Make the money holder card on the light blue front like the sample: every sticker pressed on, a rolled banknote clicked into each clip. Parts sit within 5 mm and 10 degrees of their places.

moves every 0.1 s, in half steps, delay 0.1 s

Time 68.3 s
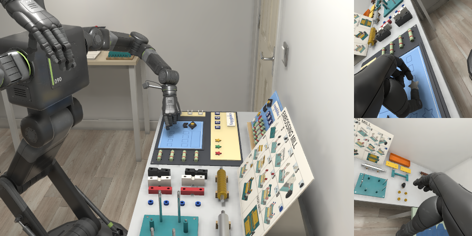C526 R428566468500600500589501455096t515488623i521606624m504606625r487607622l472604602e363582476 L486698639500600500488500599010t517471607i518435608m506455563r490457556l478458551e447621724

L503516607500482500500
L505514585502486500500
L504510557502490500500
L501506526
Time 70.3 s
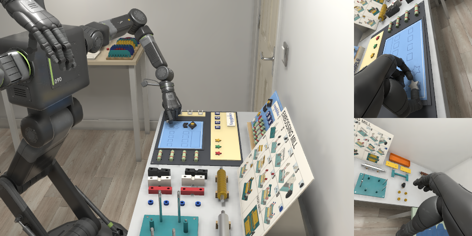C526 R428566468499600500589501455096t515488623i521606624m504606625r487607622l472604602e363582476 L487703657500600500470501595010t518471607i518435608m506455563r490457556l478458551e447602726

L500506500
L500504498
L500502498t501496499i500504499
L500502500t500498500i500501500
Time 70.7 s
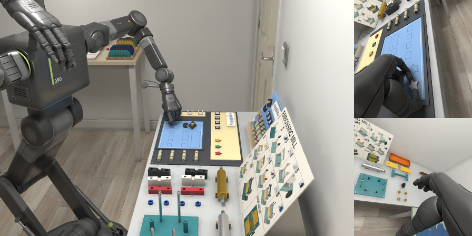C526 R428566468499600500589501455096t515488623i521606624m504606625r487607622l472604602e363582476 L487704657500600500470500595010t518471607i518435607m506455563r490457556l478458551e447604726

Lt500501500i500499500
Li500498500
Lt500503500i500497500
Lt500503500i500497500
Lt499505501i499495500m500500502r500501501l500501501
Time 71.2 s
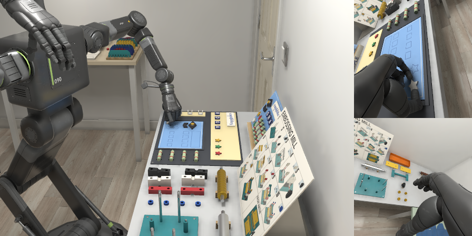C526 R428566468499600500589501455096t515488623i521606624m504606625r487607622l472604602e363582476 L487705657500600500470500595013t518473607i518433608m506455563r490457556l478458551e447605726

Lt499504500m500501506r500501502l500500503
Lm500502507r500502506l500501504
Lm500501507r500501504l501503504
Lm500500505r500502507l501502505
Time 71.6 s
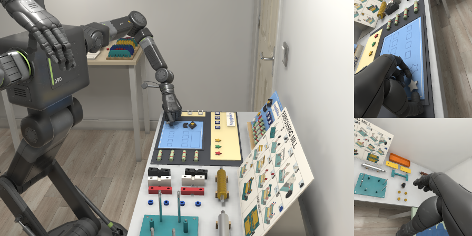C526 R428566468499600500589501455096t515488623i521606624m504606625r487607622l472604602e363582476 L487705657500600500470500595019t517477607i517429608m506457568r490458558l478459554e447605726

L500490500m500499504
L500484498
L503484488r500500502l500500502
L506490479
